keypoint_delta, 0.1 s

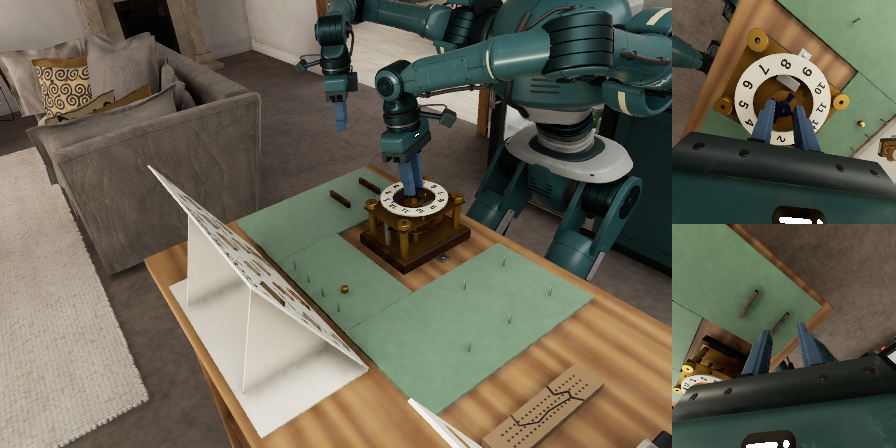R -31 451 1092, 1 100 0, 10 0 99, 33. L 105 493 840, 12 99 -9, -57 -1 -82, 24. Base. Camera 621, -6 56 83, 99 10 0

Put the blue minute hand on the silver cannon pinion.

R500500500 L500500500497500496503500505 B500500500
